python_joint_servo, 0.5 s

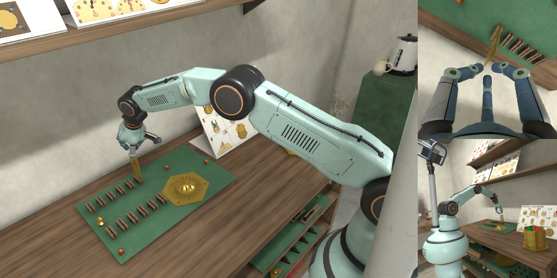R joints -15 57 51 -11 44 -67, 752 180 976, 42 0 -91, 2 100 0, 18, tips 0 -17 147, 15 9 147, -15 9 147. Torso joints 312. Base. Camera -62 533 1587, 61 -55 -57, -69 -72 -5
arm.servo_j([-0.270, 1.000, 0.884, -0.199, 0.763, -1.175])
arm.gripper.move(0.018)
arm.move_thumb(0.000, -0.017, 0.147)
arm.move_index(0.015, 0.009, 0.147)
arm.move_middle(-0.015, 0.009, 0.147)
torso.move(0.312)
base.move(0.000, 0.000, 0.000)

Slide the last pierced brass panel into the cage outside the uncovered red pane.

arm.servo_j([-0.277, 1.032, 0.869, -0.214, 0.743, -1.176])
arm.gripper.move(0.019)
